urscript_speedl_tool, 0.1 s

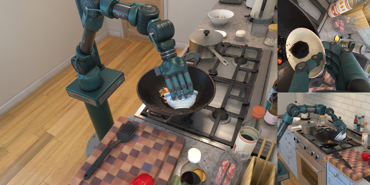R 110 540 578, 26 84 -48, 2 -50 -86, 0, tips 0 -8 144, 35 2 144, 12 7 147, -12 7 146, -35 -2 144. Camera 1655, -7 66 75, 99 10 0

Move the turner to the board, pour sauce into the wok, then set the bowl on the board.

speedl(in_tool([0.000, 0.000, 0.000, 0.00, 0.00, 0.00]), a=5)
rq_move(255)
set_thumb([0.000, 0.000, 0.000])
set_index([0.000, 0.000, 0.000])
set_middle([0.000, 0.000, 0.000])
set_ring([0.000, 0.000, 0.000])
set_little([0.000, 0.000, 0.000])
